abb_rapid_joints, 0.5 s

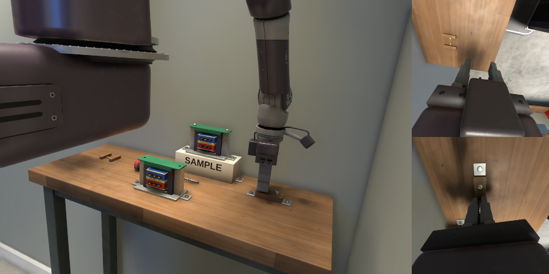R joints 11 66 15 74 -1 25 -110, 506 -276 31, -1 0 -100, -99 -16 1, 8. L joints 4 24 36 105 -1 15 -93, 381 212 148, -1 1 -100, -100 0 1, 43. Torso joints 848. Base. Camera -141 -394 323, 88 39 -27, 42 -90 7
T_ROB_R: MoveAbsJ [10.9,66.0,15.0,73.9,-0.7,25.4,-109.5], vmax, fine, tool0;
T_ROB_R: g_MoveTo 7.9;
T_ROB_L: MoveAbsJ [4.0,23.7,36.4,105.2,-1.3,14.9,-93.0], vmax, fine, tool0;
T_ROB_L: g_MoveTo 42.7;
Set_torso [848.0];
Set_base [0.0,0.0,0.0];

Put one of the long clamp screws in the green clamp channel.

T_ROB_R: MoveAbsJ [8.2,57.4,16.5,81.3,-0.7,24.9,-114.3], vmax, fine, tool0;
T_ROB_R: g_MoveTo 0.0;
Set_base [-0.2,0.0,0.0];
